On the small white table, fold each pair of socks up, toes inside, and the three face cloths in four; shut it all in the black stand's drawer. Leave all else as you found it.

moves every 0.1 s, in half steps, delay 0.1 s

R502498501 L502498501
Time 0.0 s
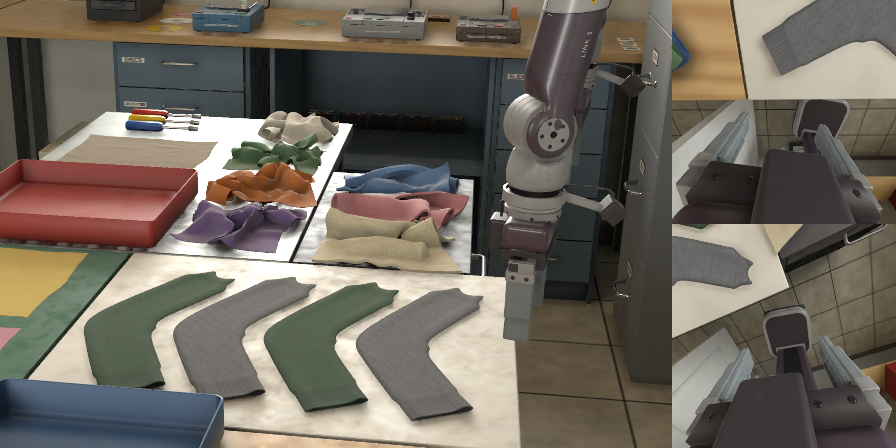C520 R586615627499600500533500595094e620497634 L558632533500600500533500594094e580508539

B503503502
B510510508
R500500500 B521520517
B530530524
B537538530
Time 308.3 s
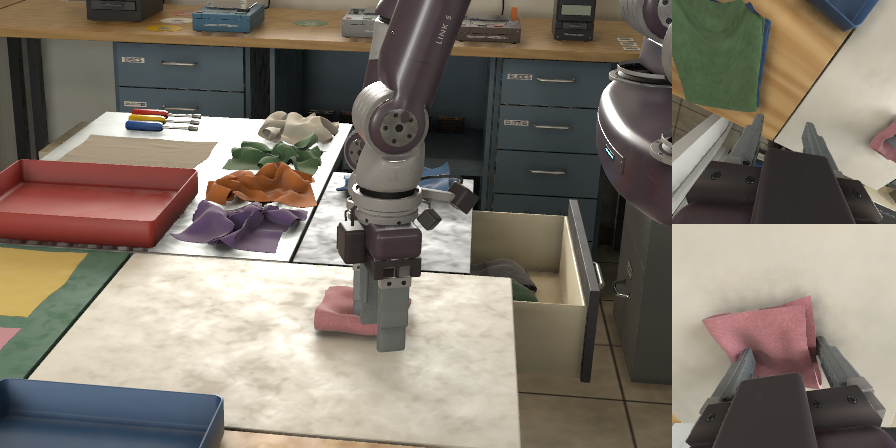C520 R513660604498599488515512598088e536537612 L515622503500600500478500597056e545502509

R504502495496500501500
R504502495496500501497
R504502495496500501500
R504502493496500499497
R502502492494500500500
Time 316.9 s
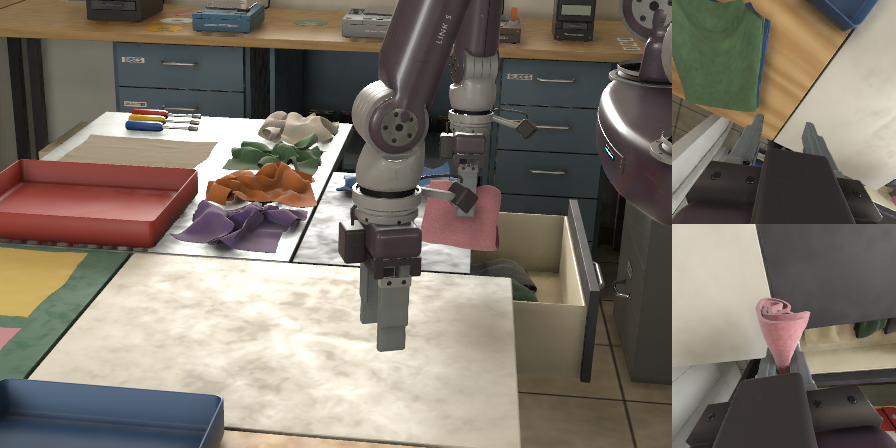C520 R555639649499600492513508599018e565513646 L515622503500600500478500597056e545502509

R572510544
R576514545
R573518542
R566520536
R553524526
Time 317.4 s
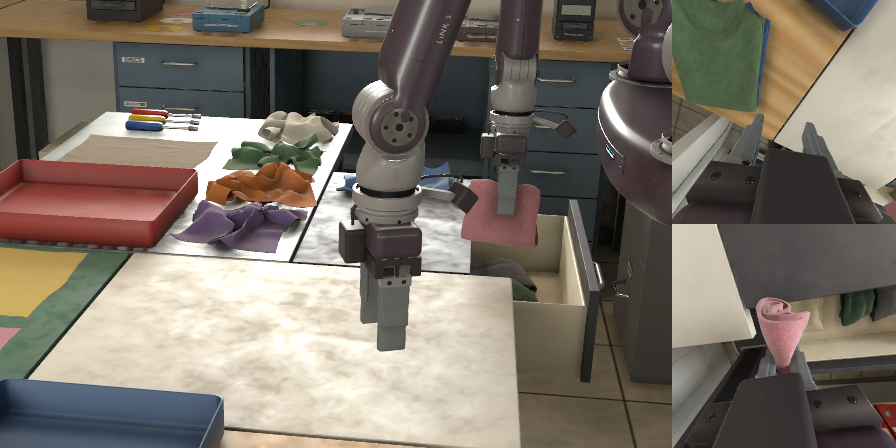C520 R573642661499600492512508599018e579516656 L515622503500600500478500597056e545502509

R537526517
R522528509500500500500
R512532503
R508540500498500501500
R506546500496500501500
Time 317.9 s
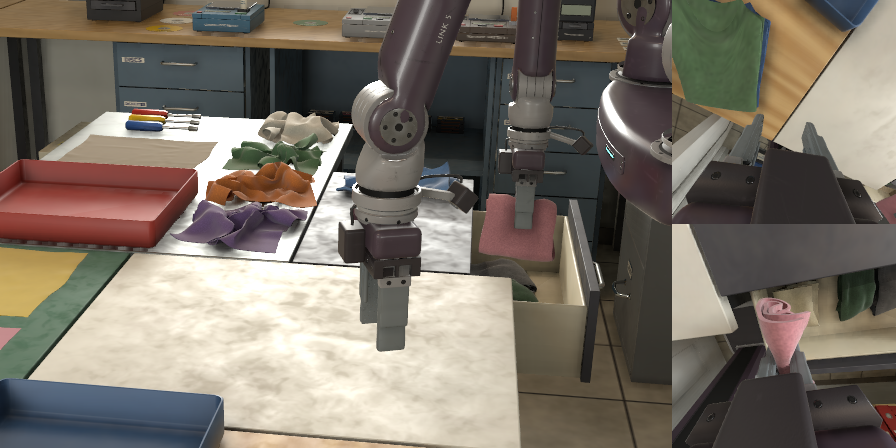C520 R580650664499600492512508599018e585523660 L514622503500600500478500597056e544502509

R506550500496500501500
R504554499496500501500e499554518 Le498500499
R502554499493500502500
R502552499493500502500
R502548499493500502500
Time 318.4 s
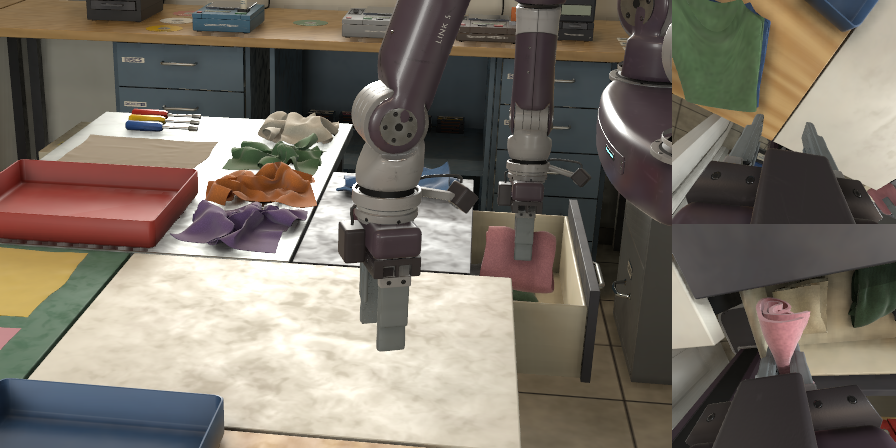C520 R581665664498599486512514598018e585537665 L514622503500600500478500597056e544502509

R502544499496500501496 L502498499
R501542498496500501500
R499538498495500503500
R497534497493500502500
R497532497494500500500
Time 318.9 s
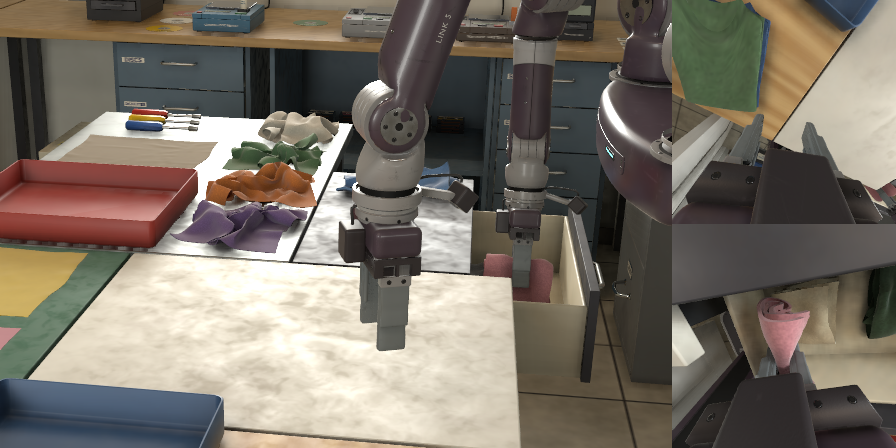C520 R581677664497598481512520597018e585550668 L514622503500600500478500597056e544502509

R494532498496500501500
R493530496495500503500
R491528495493500502500
R490524497
R495514496498500501500
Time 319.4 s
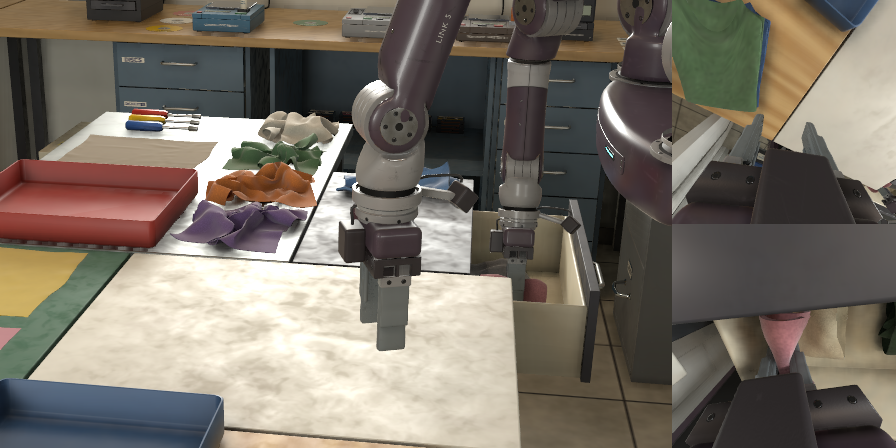C520 R578685663497597475512525596018e584560670 L515622503500600500478500597056e544502509

hold
hold
hold
R500498500498500499500
R500500500
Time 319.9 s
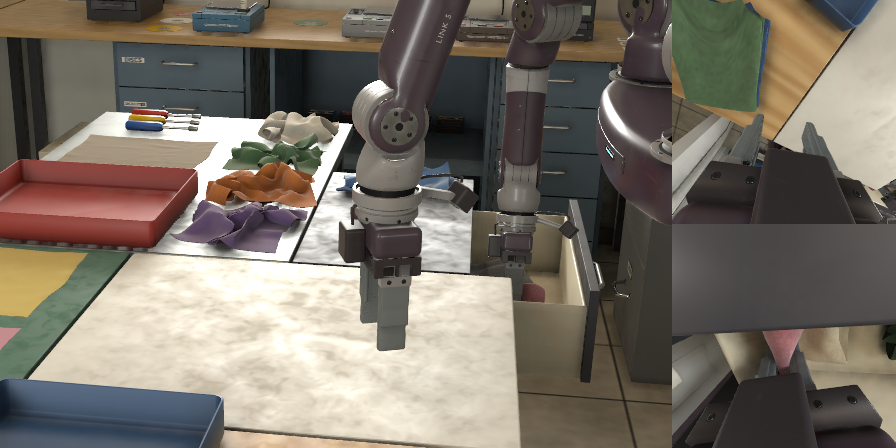C520 R578686663497597475512525596018e584562669 L515622503500600500478500597056e544502509

R500506500
R502510499498500501500
R501512502
R501514504
R501514504498500499500
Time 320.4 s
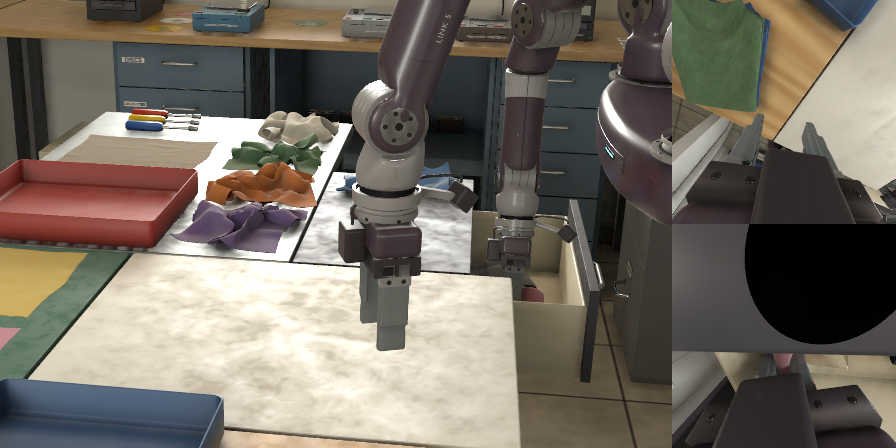C520 R578689663497596473511527596018e584565670 L515622503500600500478500597056e544502509

R501512504
R502512509
R503512511
R502510513
R502510515502500501500
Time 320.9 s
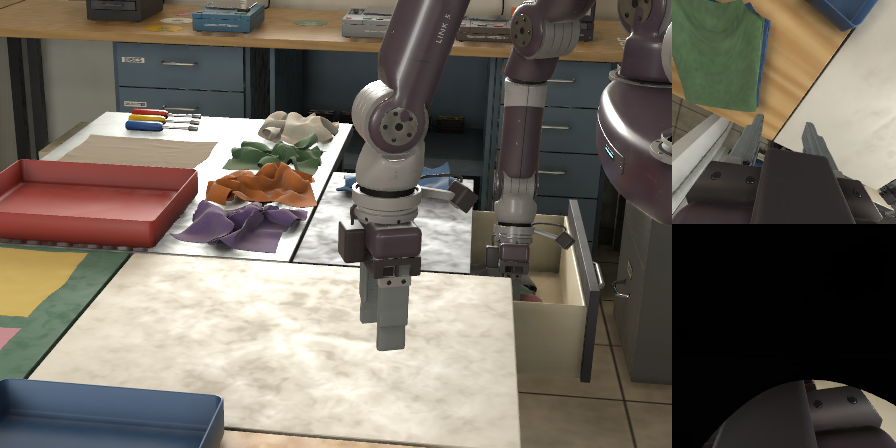C520 R578693666497596472512528595018e584569671 L515622503500600500478500597056e544502509

R504510516
R504510516504500501500
R502510513
R503510511504500499500
R503510511504502499500
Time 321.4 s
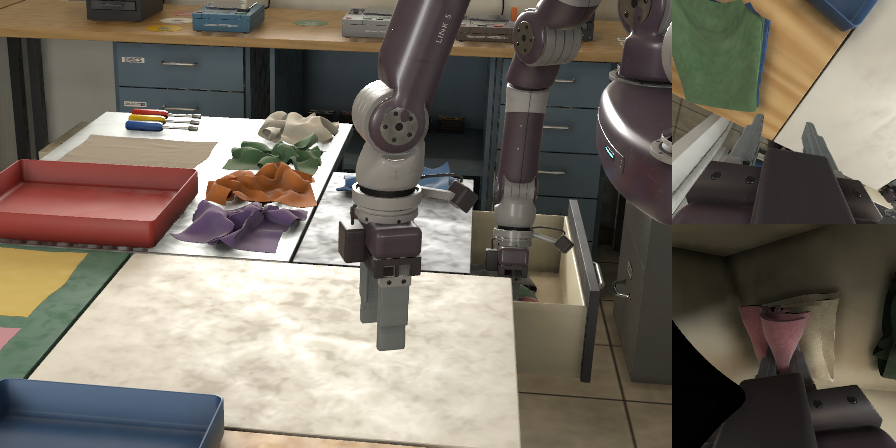C520 R578696670497597474511526596018e586572672 L515622503500600500478500597056e544502509

R502510509506500500500
R503506505
hold
hold
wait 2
R501500504504500499510
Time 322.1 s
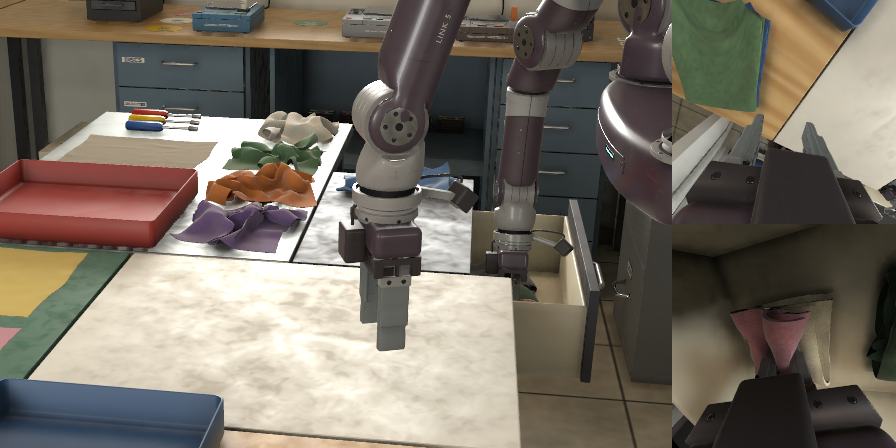C520 R578698672497597477512523597018e586574672 L515622503500600500478500597056e544502509

R502500509507500498515
R502500509509500498500
R502500507508500500510
R504498507508500500500
R503498509508500500511
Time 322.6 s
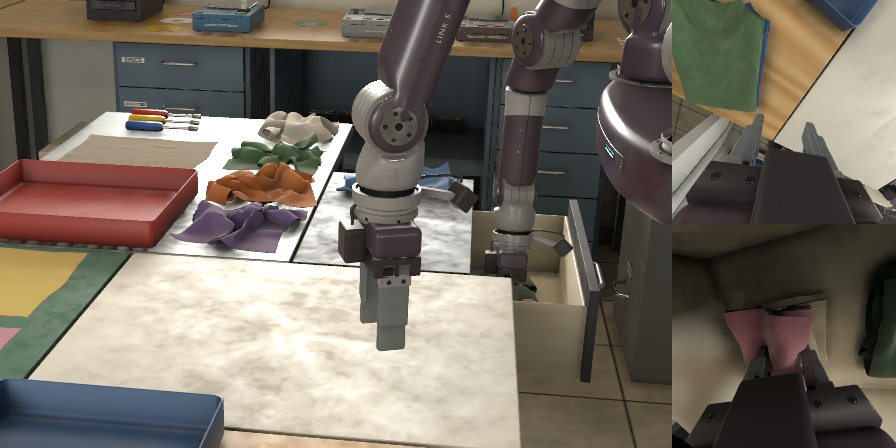C520 R579698674498599483512517598043e585573672 L514622503500600500478500597056e544502509

R502500509507500498500
R502500509507500498510
R502498509508500500500
R502498509508500500510
R503498509506500500500
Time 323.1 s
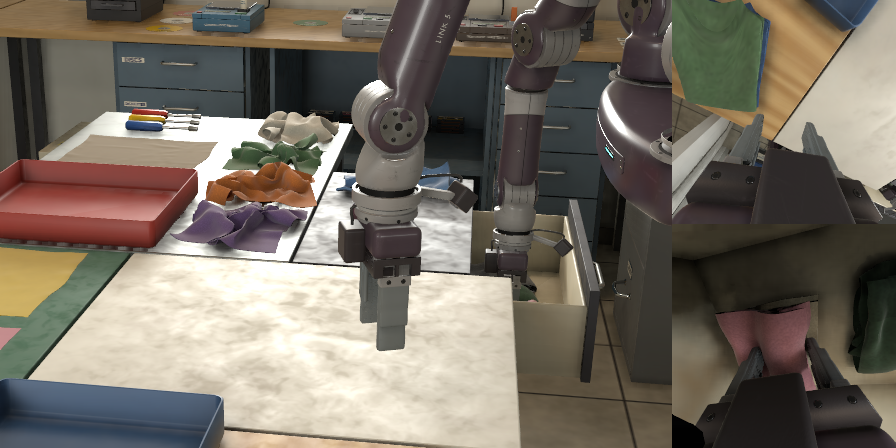C520 R579698676498599490512510599074e585572672 L514622503500600500478500597056e544502509

R503498509504500499510
R502500509
R502500507500500500510
R503500505500500500500
R502498501
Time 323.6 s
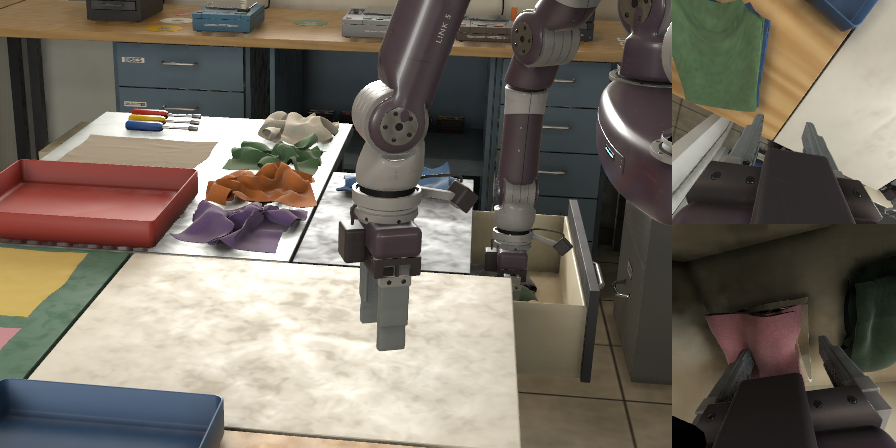C520 R579698679499600492512508599094e585572672 L514622503500600500478500597056e544502509

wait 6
R501498498
hold
hold
R501486498
R501472496
R501466496
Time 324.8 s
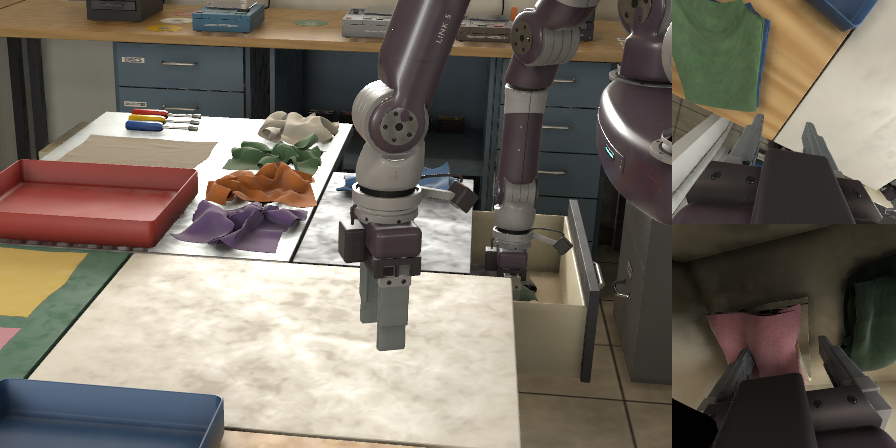C520 R579697679499600492512508599094e585571673 L515622503500600500478500597056e544502509

R503466497
R503464497502500501500
R504464499
R506466500502500499500
R508464500502500499500
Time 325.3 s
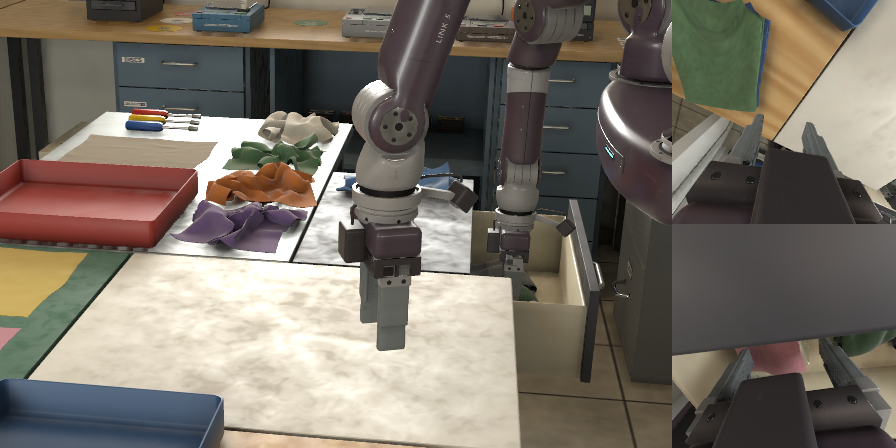C520 R579688678498600493512507599094e585562672 L515622503500600500478500597056e544502509

R511464499504500499500
R514464502504500499500
R518464503507500498500
R518466503507500498500
R512478501504500499500
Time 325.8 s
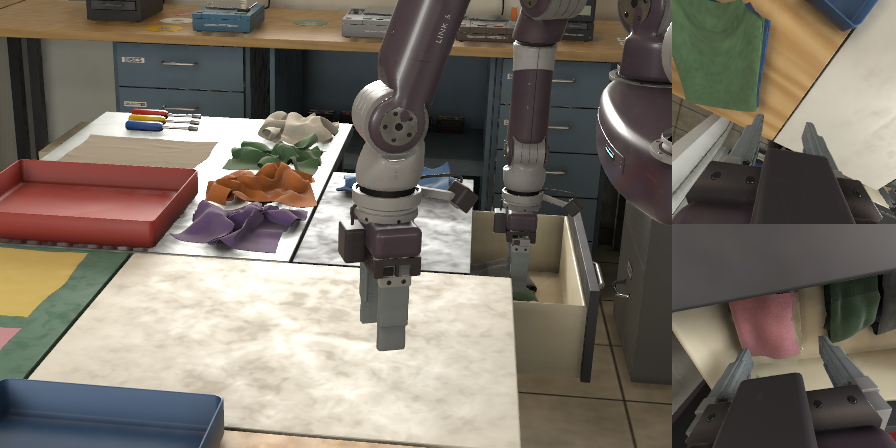C520 R582679679500600498512502599094e586553671 L515622503500600500478500597056e544502509

hold
hold
hold
R501470502
R501442504500500500495
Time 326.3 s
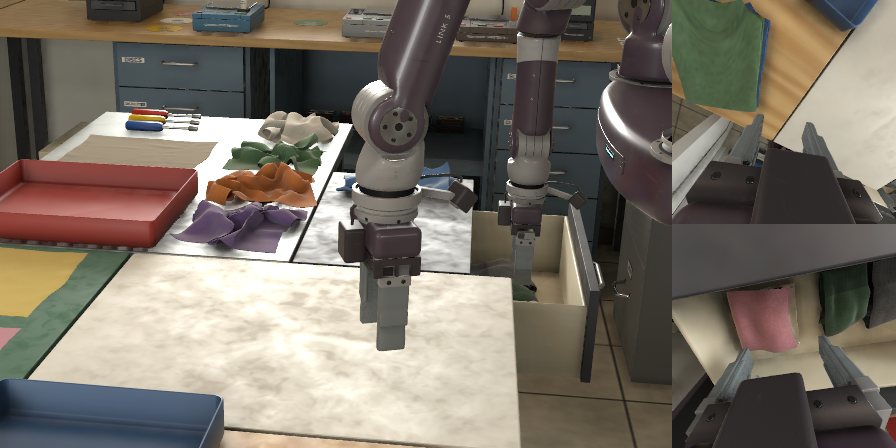C520 R584676679500600500512500599094e587550671 L514622503500600500478500597056e544502509

R501432504
R501434502500500500493
R499436504
R498438506
R498440506
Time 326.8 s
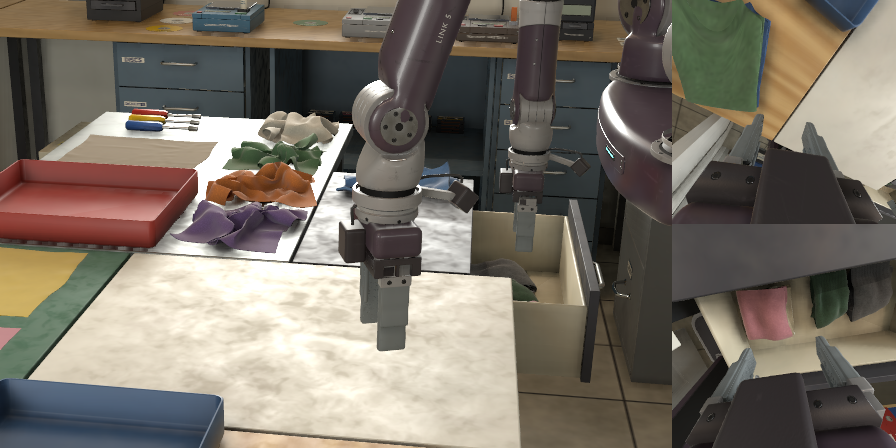C520 R583660681500600500512500599087e587534672 L515622503500600500478500597056e544502509

R498444506500500500494
R494446507
R489446509500500500496
R483448509
R476450510498500499495
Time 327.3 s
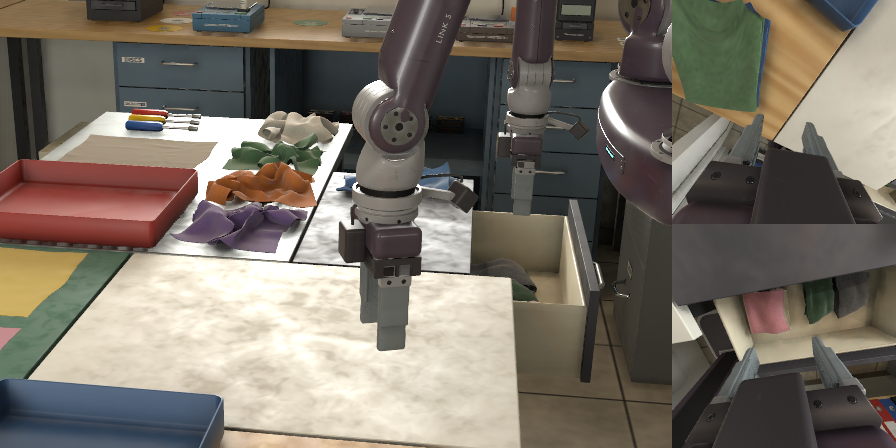C520 R582645683500600501512499599077e585519674 L515622503500600500478500597056e544502509

R474458509
R475466507
R475470507500500500496
R467464511
R456458514501500498496
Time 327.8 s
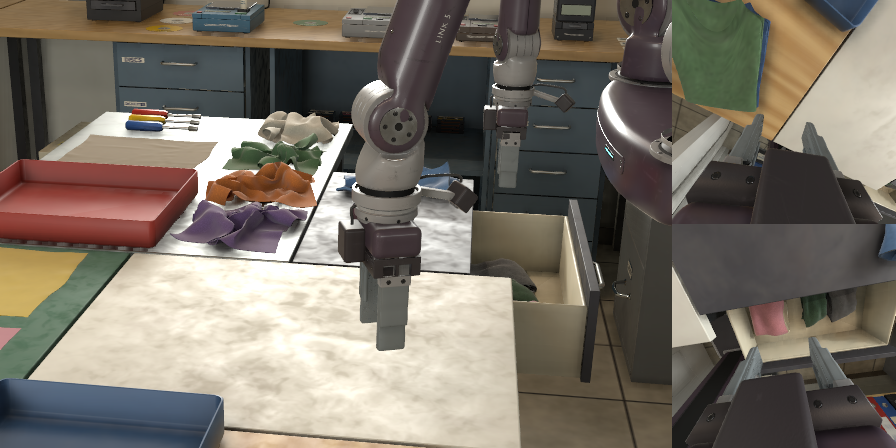C520 R575635686499600500512500599068e581509675 L514622503500600500478500597056e544502509

R447456518
R443458517500500500496
R439458517
R439460517
R459474513
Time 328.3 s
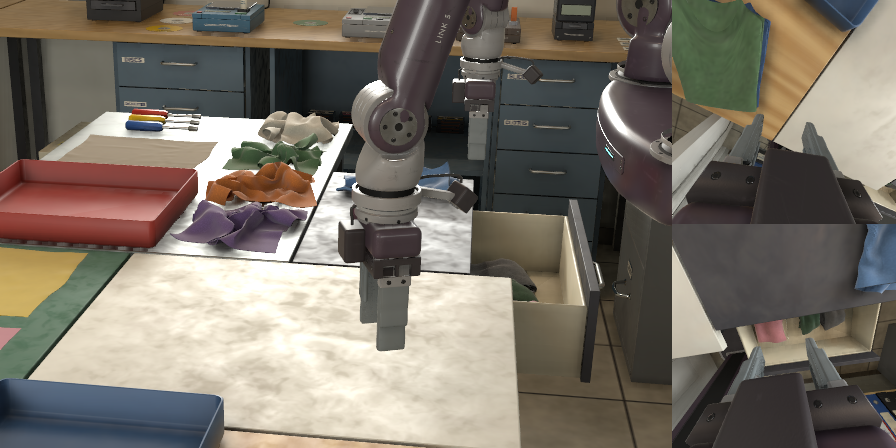C520 R561624690500600500512499599060e576503668 L514622503500600500478500597056e544502509

R482488505
hold
hold
hold
B500495500
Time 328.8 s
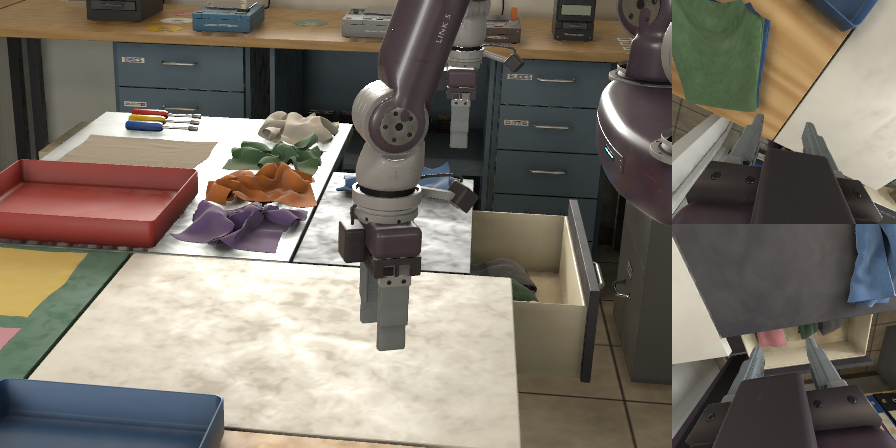C520 R555621692500600500512500599060e574502666 L515622503500600500478500597056e544502509

B500485500
B499472500
B499459500
B499449501
B499442501
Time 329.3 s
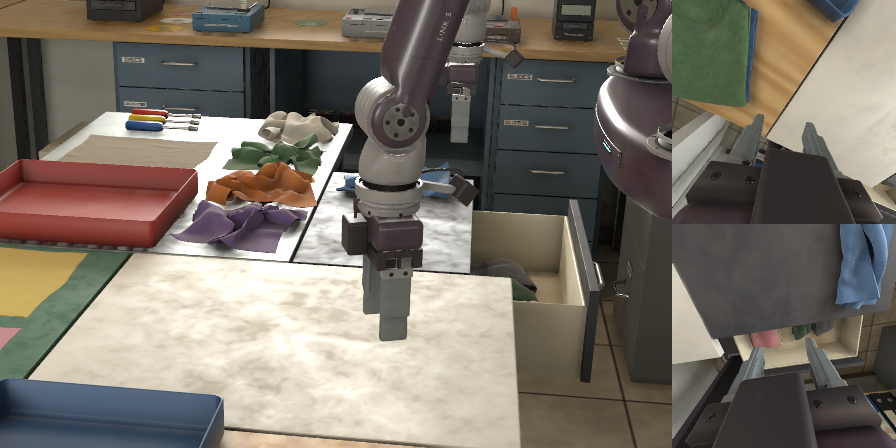C520 R556621701500600501512499599060e576502677 L516623513500600501477499597056e546502520

B499436500
B499435500
B499436500
B499440500
B499447500
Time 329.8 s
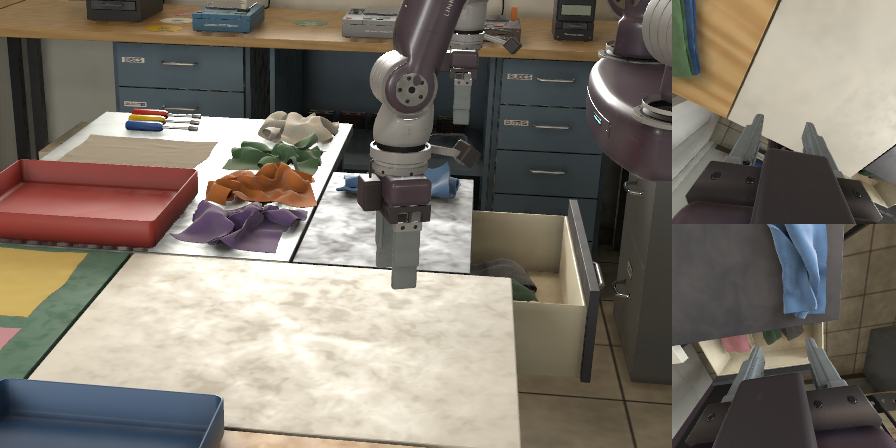C520 R561621735500600500512500599060e580502709 L521622546500600500477500597056e551502552

B499457501
B499467501
B500480500
hold
hold
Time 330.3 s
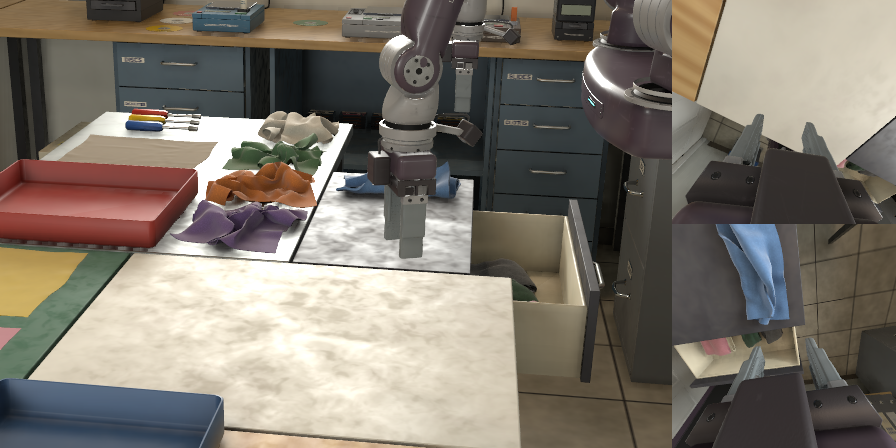C520 R564621755500600500512500599060e583502729 L524622567500600500477500597056e553502572

hold
hold
hold
hold
hold
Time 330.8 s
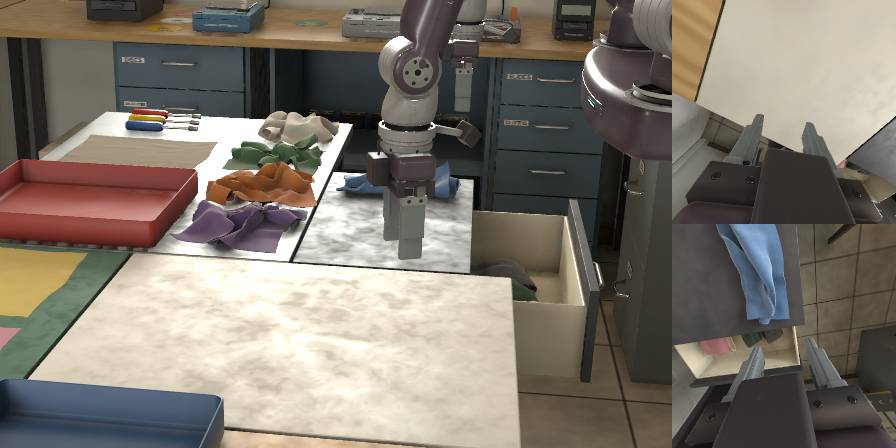C520 R564621755500600500512500599060e583502729 L524622566500600500477500597056e553502572

hold
hold
hold
R503498497
B500499500
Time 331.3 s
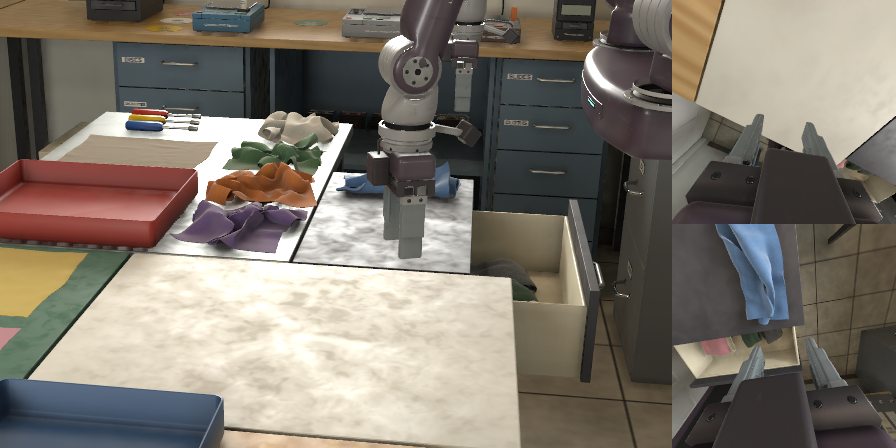C520 R563621755500600500512500599060e583502729 L524622566500600500477500597056e553502572

R501498496 B500498500
R500498494 B500497500
R500500492 B500497500
R502500492 B500496500
R503498490 B500496500
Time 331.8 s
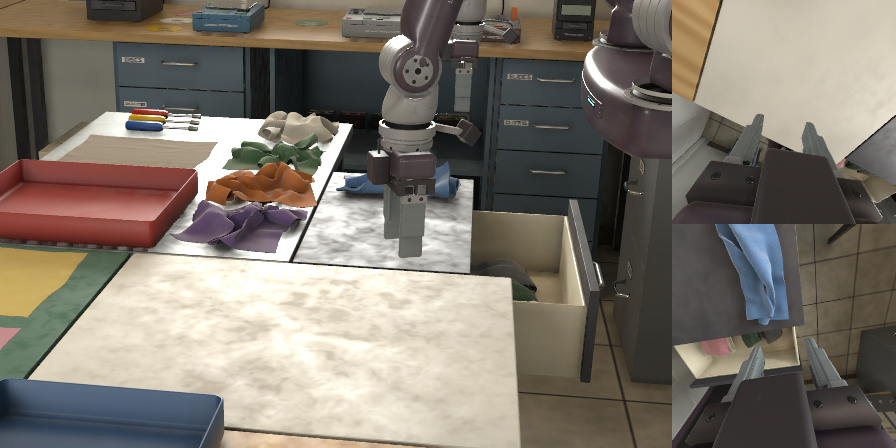C520 R563621755500600500512500599060e582502730 L524622567500600500477500597056e554502573

R501498490 B500496500
R499498489 B500495500
R500498487 B500494500
R500498487 B500494500
R500498487 B500493500
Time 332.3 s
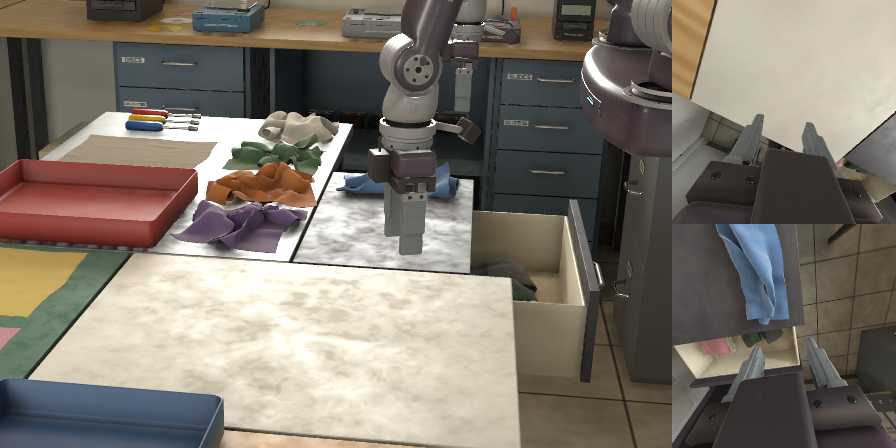C520 R563621755500600500512500599060e582501731 L524622569500600500477500597056e554502576

R500498485 B500493500
R501498484 B500492500
R501498482 B500492500
R501498482 B500491500
R499498481 B500491500
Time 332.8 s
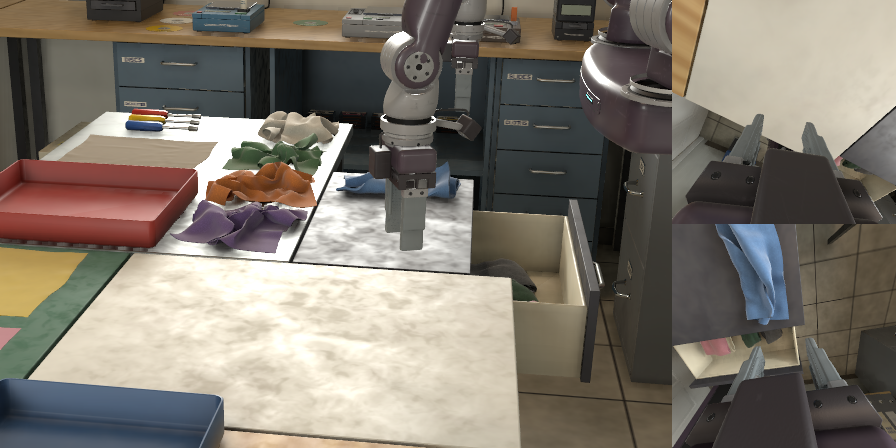C520 R563621755500600500512500599060e582500733 L524622573500600500477500597056e554502580

R497498480 B500490500
R500498479 B500490499
R500498477 B500490499
R499498477 B500489500
R499498477 B500488500
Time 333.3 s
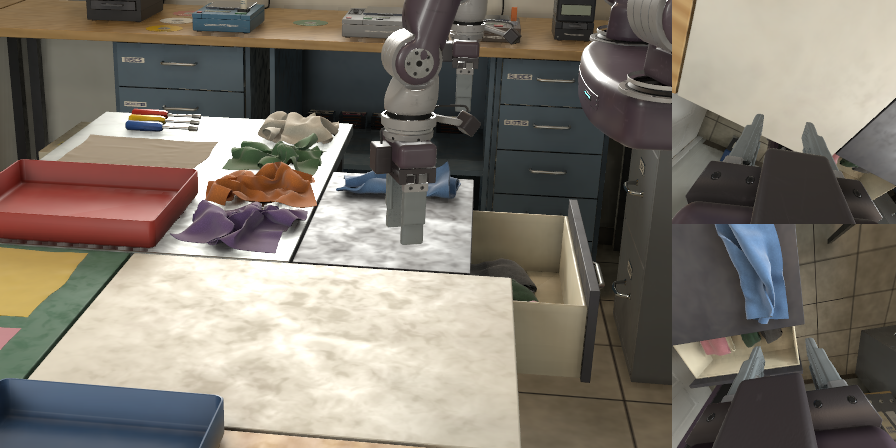C520 R564621755500600500512500599060e581499736 L525622579500600500477500597056e555502585

R499498477 B500488500
R499498475 B500488500
R499498475 B500487500
R500500473 B500487500
R498500472 B500486500
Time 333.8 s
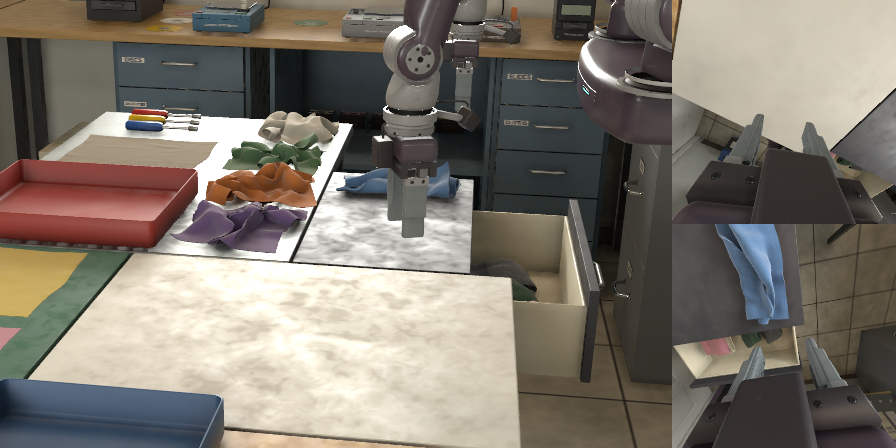C520 R563621755500600500512500599060e580498739 L526622585500600500477500597056e556502591

R498498472 B500486500
R498498470 B500485500
R498498470 B500485500
R498498470 B500485500
R499498468 B500485500
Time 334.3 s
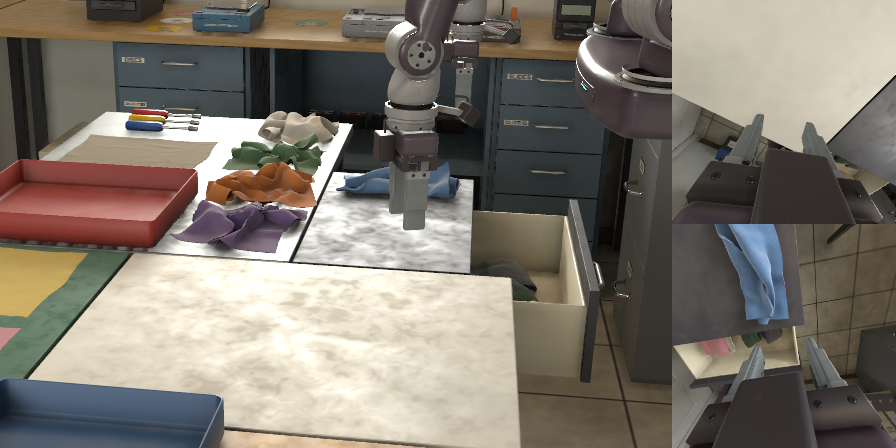C520 R563621755500600500512500599060e578497742 L527622592500600500477500597056e557502599

R499498468 B500484500
R497498468 B499484500
R499498468 B499484499
R499498466 B500484499
R497498468 B500483500
